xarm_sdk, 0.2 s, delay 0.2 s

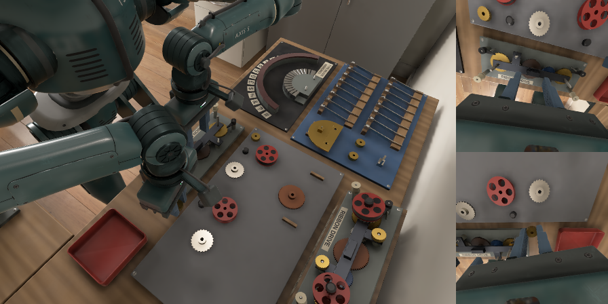R 404 -149 57, -1 0 -100, 21 -98 -1, 20. L 336 -1 69, 0 1 -100, 0 -100 -1, 44. Base. Camera 604 -290 550, -31 49 -81, 82 57 2
right.set_servo_cartesian([403.6, -148.5, 57.2, -179.7, 0.5, 12.1])
right.set_gripper_position(153)
left.set_servo_cartesian([336.1, -1.4, 69.3, -179.7, 0.2, -0.2])
left.set_gripper_position(340)
base.move(0.0, 0.0, 0.0)

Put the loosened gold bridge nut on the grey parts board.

right.set_servo_cartesian([422.6, -166.2, 25.2, -180.0, 0.4, 0.1])
right.set_gripper_position(0)
left.set_servo_cartesian([334.0, -4.8, 69.0, -179.8, 0.3, -0.2])
base.move(-0.1, 0.1, 0.0)
